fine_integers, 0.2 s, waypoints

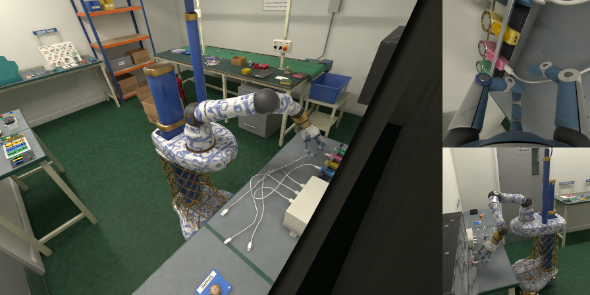R 535 395 65, 67 3 -74, -73 13 -67, 32, tips 0 7 121, 28 16 141, -28 16 141. Base. Camera 724 -497 759, -56 54 -63, 73 68 -7
53457,39474,6517,-16603,18686,-6172,3177,0,743,12107,2793,1609,14064,-2763,1613,14066,0,0,0

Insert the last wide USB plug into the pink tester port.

50987,35781,8149,-16161,19909,-6407,3623,0,-2074,13243,2393,1410,13264,-2363,1413,13266,27,8,-8
